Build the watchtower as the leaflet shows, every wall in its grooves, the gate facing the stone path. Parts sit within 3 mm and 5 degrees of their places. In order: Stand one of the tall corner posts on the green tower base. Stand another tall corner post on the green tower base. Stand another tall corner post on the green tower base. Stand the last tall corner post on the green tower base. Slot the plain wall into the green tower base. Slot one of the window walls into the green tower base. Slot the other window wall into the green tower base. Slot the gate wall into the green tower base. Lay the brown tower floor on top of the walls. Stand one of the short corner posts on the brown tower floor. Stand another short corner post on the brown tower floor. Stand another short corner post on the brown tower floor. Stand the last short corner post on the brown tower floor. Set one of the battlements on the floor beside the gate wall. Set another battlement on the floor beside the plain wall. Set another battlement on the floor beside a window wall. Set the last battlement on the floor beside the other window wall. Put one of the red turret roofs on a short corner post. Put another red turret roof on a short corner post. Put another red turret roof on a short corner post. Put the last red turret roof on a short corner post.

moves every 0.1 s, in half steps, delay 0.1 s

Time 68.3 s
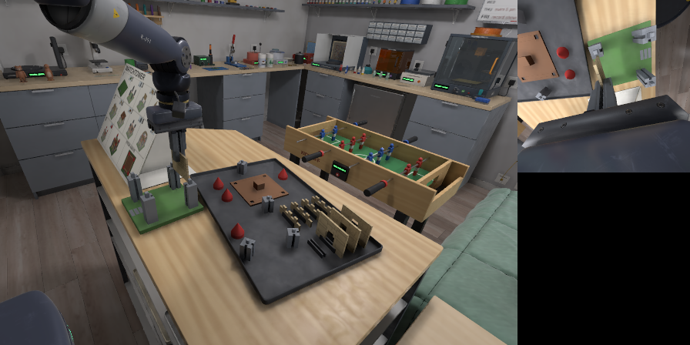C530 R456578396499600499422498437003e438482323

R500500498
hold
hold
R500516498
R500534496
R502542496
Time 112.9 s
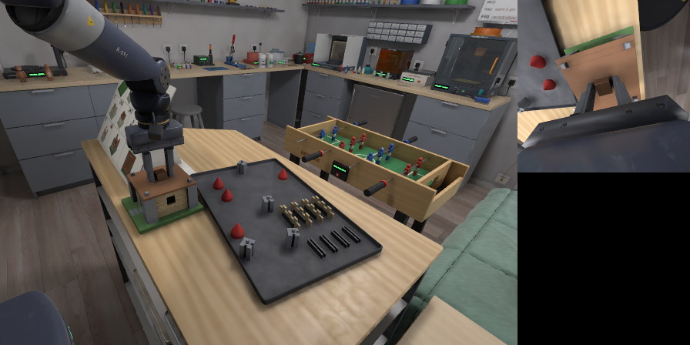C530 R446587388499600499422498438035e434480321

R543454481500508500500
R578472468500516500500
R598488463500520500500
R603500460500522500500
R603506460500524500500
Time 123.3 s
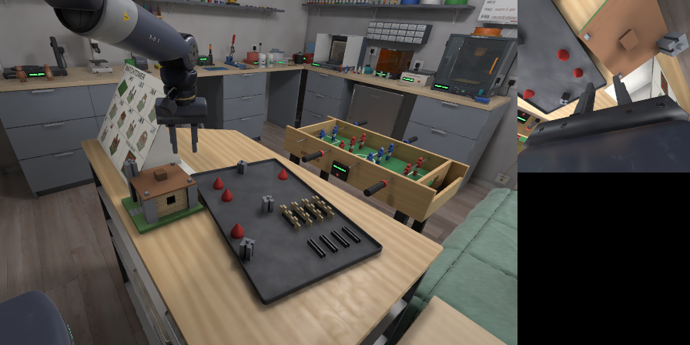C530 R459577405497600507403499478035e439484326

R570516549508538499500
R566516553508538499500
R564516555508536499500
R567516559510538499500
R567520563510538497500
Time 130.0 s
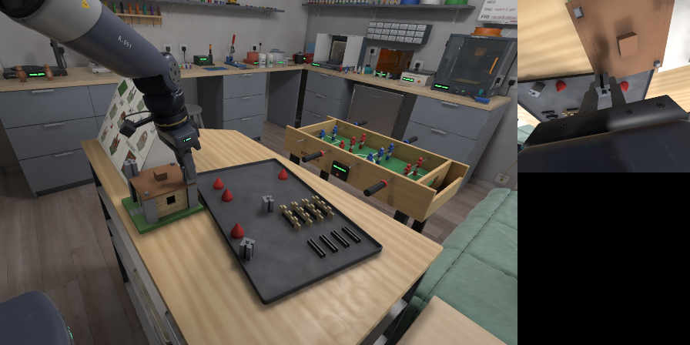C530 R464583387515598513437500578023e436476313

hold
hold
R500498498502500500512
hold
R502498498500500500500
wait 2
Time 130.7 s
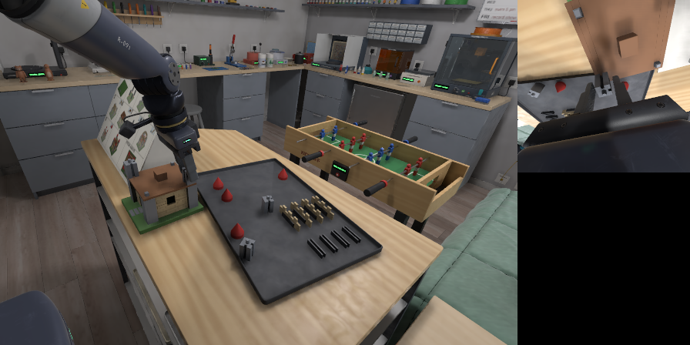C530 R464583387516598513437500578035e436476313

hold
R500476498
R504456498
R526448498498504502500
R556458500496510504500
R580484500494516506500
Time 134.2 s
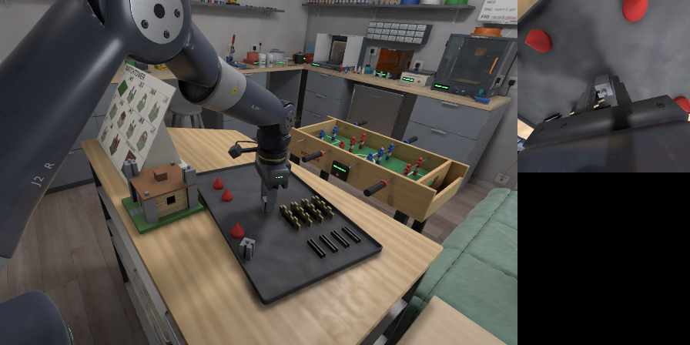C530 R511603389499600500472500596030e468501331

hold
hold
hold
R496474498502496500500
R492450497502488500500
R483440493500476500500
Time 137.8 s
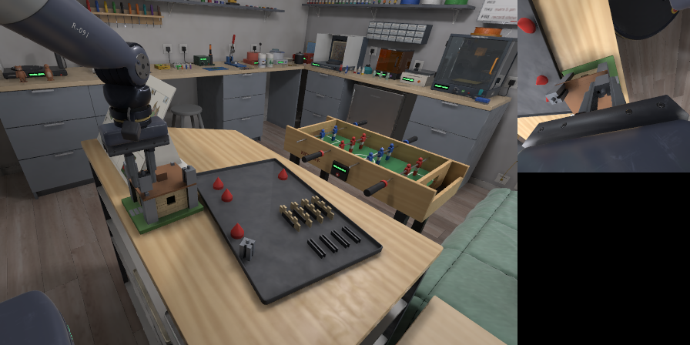C530 R444580371500600500422500438023e431472303

hold
hold
hold
R502498498
hold
R502500500
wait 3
R502500498
R502506496500498500500
R502510496
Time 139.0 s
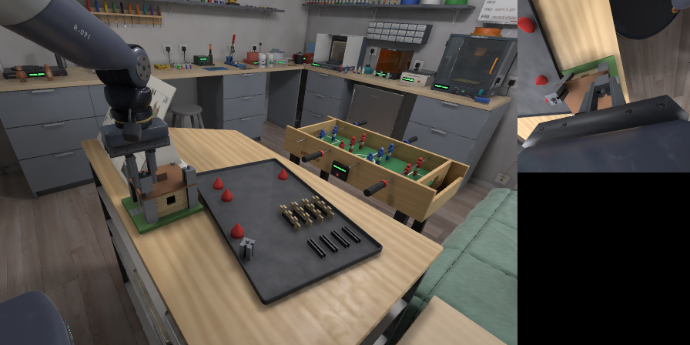C530 R445580371500600499422500438023e431472304

R500510498
R500510498
R500510498
R502508498
hold
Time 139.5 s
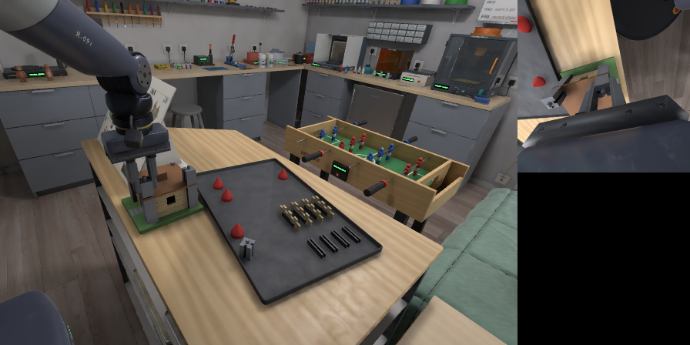C530 R445583370500600499422500437023e431473305

hold
R500498500502500500512
hold
R500500498
hold
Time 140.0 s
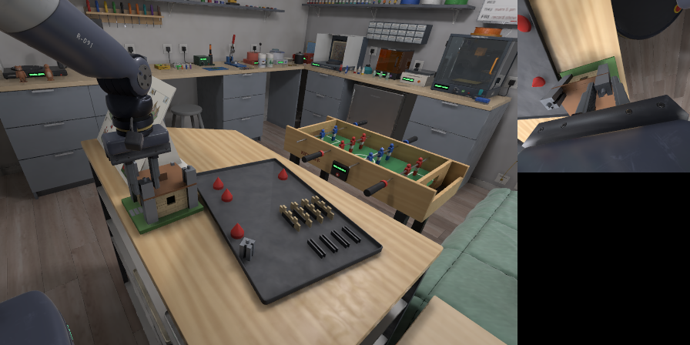C530 R445584371500600500422500437035e431473306

hold
hold
R502476498
R506456498
R525448488500496502500
R551456478502490504500
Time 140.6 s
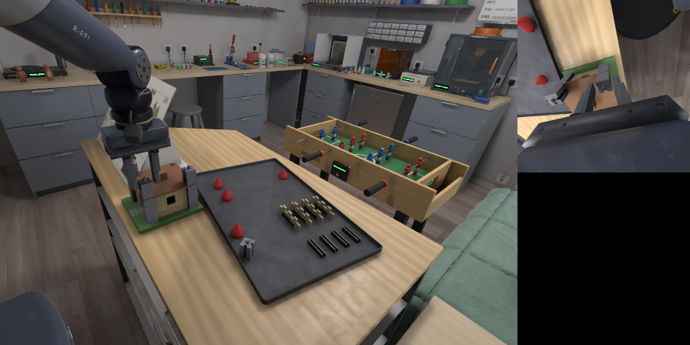C530 R445579371500600500422500437035e431472303

R576478472504484506500
R590502467506478506500
R590518465506476506500
R592522463507474508500
R590526465507472508500
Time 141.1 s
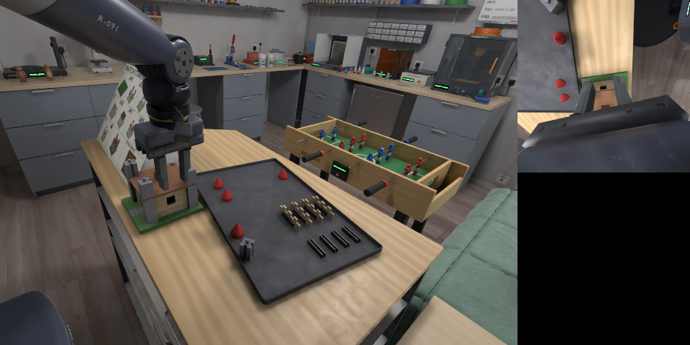C530 R465576363494600504433499426035e436471298

R592528465507472508500
R588530465505474508500
R586532466505474508500
R578536468505476508500
R568540471502482506500
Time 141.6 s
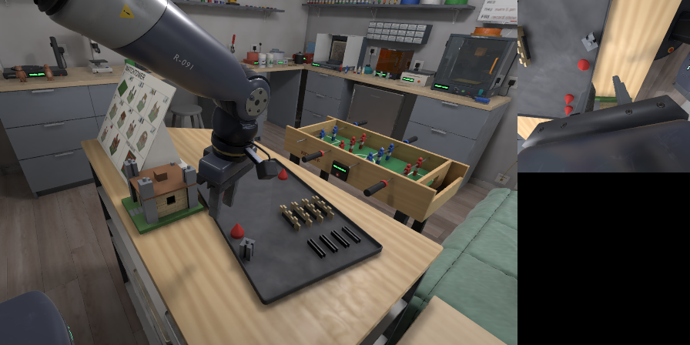C530 R489583355484598508454499411035e451475302

R547540481502488504500
R523534488
R510520495500496498500
R502506498500498498500
hold
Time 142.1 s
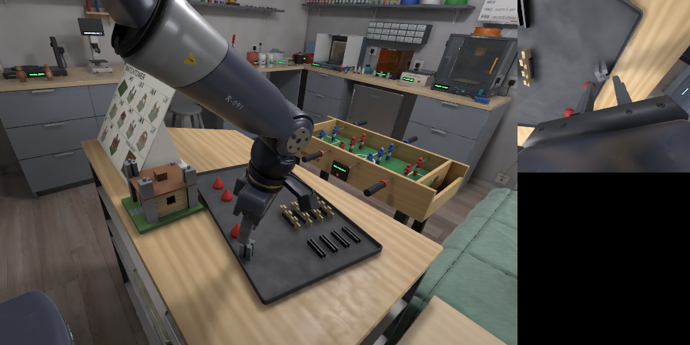C530 R500593350480598507464499407035e462481305

hold
hold
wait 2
R498498500
hold
hold
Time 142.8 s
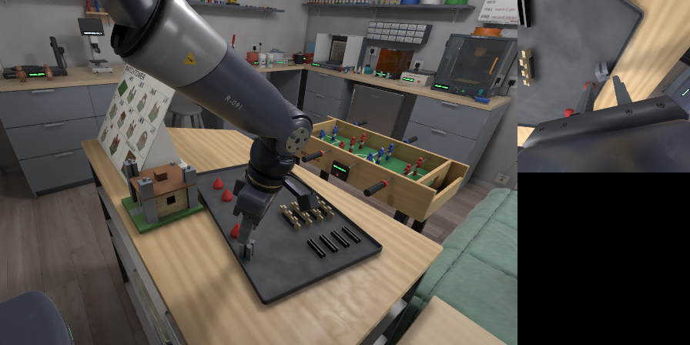C530 R500593351480598508464500407035e462481305

hold
R500520496
R500540496
R500546498
R500542498
R500526498
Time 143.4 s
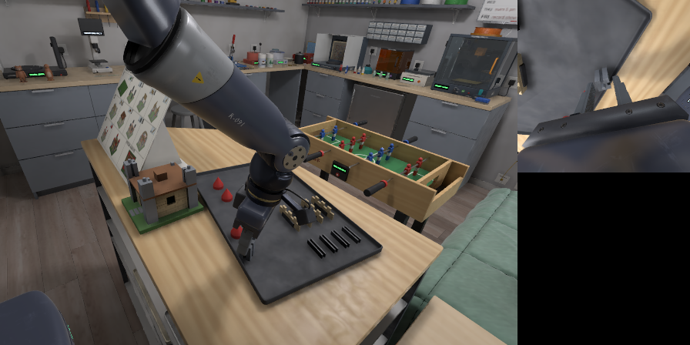C530 R500601350480598507464500407035e465483307

R500508498500500500500
hold
R498498500500500500479
hold
hold
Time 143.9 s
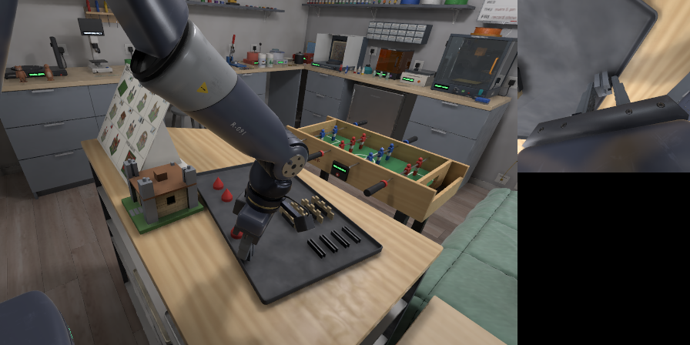C530 R500603350480598507464499407027e466485309

R500500498
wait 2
R500476498500502500500
R498450500500504500500
R491424509500508500500
R479410520500512500500
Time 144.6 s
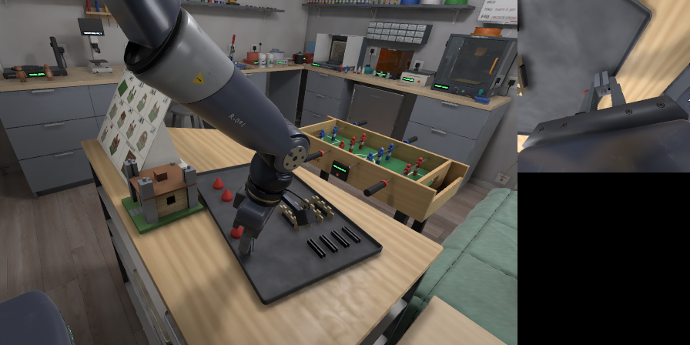C530 R500598350480598508462499407023e464482307

R468410534500514500500
R455416547500516500500
R444432558500518502500
R437448567500518502500
R433464573500518500500
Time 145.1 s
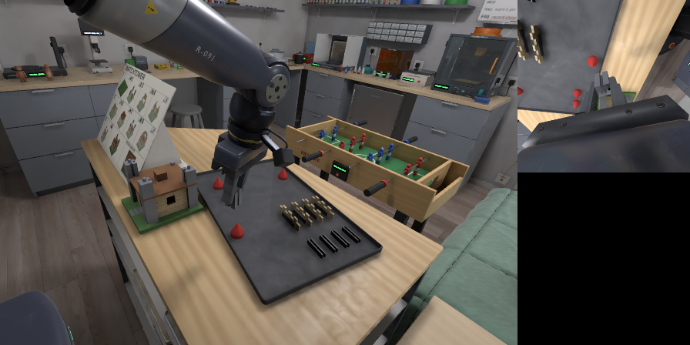C530 R490576361481598510450499414023e451475302

R429474575502520500500
R427482576502520502500
R429486575502518502500
R428488578500518500500
R429490577502518500500
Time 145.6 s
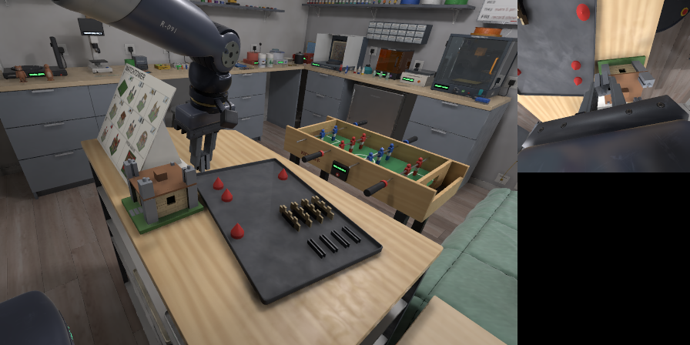C530 R471569381483598513435499424023e443475307

R428498578502518502500
R431510573502518502500
R439528567500516500500
R448542556500512500500
R468546532502508502500
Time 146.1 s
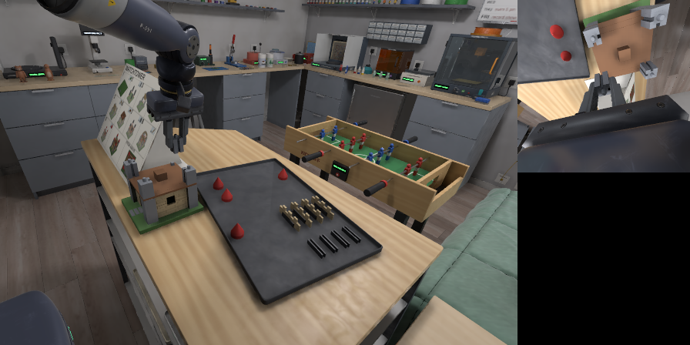C530 R452571402486598515424499435023e438479319

R487540511
R498522500502502500500
hold
hold
hold
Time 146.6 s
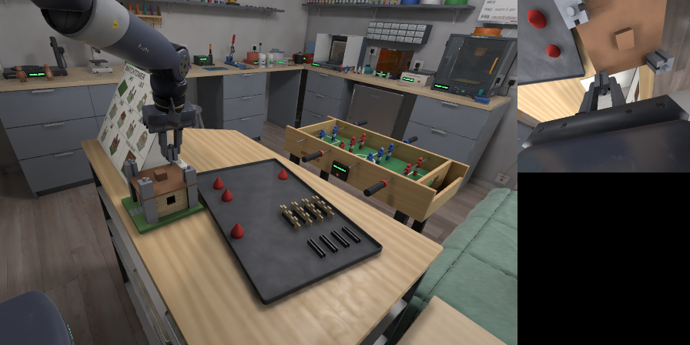C530 R447579407486598516421499439023e437483324

hold
hold
R502500496
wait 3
R502500498
R502504498
R502508498
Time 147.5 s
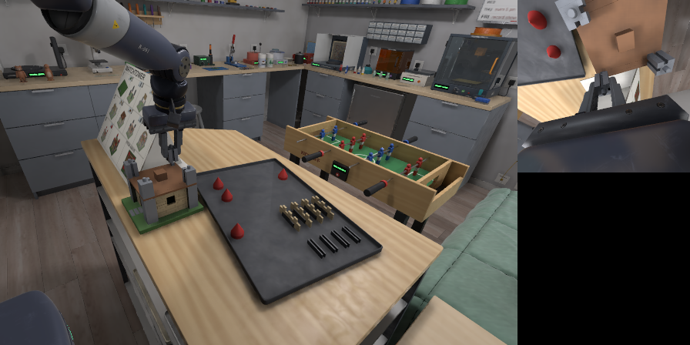C530 R448580406486598516421499439023e438483324

R500510496
R500510496
R500508498
R502506498
hold
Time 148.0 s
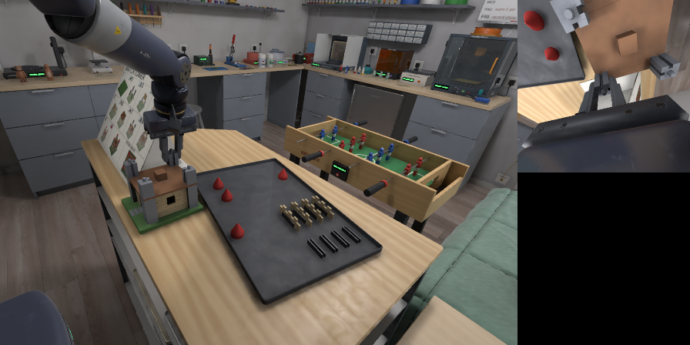C530 R448583406486598516421499439023e438483325

R500500498
R500498498
hold
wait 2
R500496498500500500512
hold
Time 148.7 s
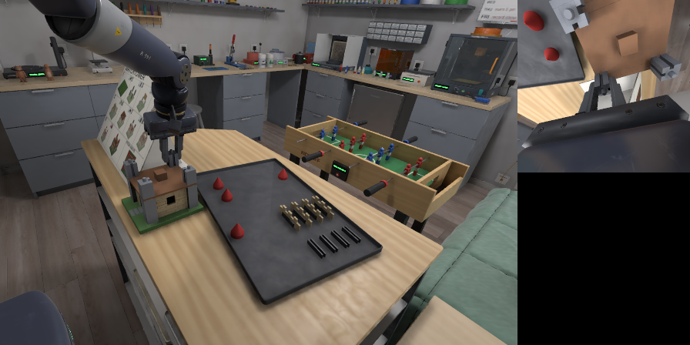C530 R448583406486598516421499439023e438484326

hold
hold
hold
hold
R502476498
R506454496
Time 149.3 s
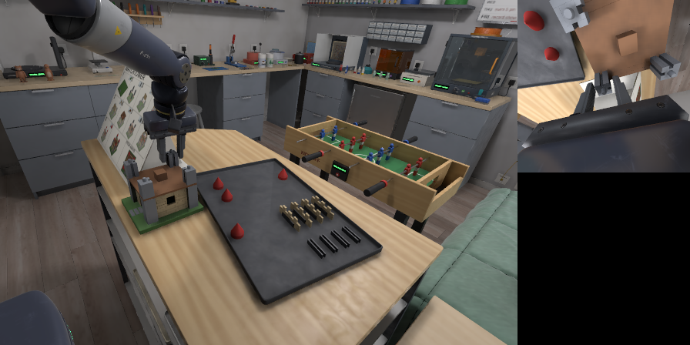C530 R448583406486598516421499439035e438484326

R531446488500502500500
R559456482498502498482
R584480476496504496500
R596504473494504496500
R602518470494506496500
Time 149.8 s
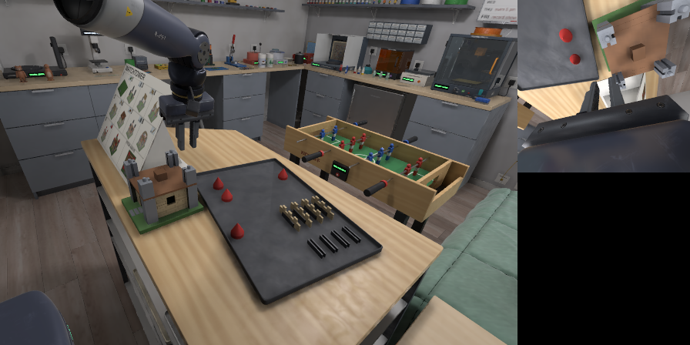C530 R462573402488598514420499441017e441481321

R602522468494506496500
R602524468494506494500
R600524471494506494500
R600524471494506494500
R600524471494506494500
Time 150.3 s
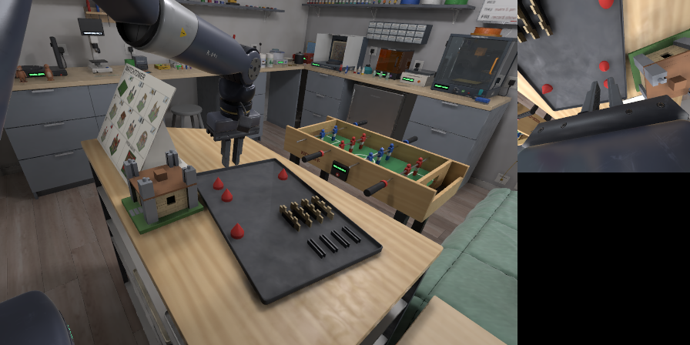C530 R490579395492599509416498445017e453486323

R598526471494508494500
R600528471494508494500
R600528471494506494500
R596530471494504494500
R588536473494504496500
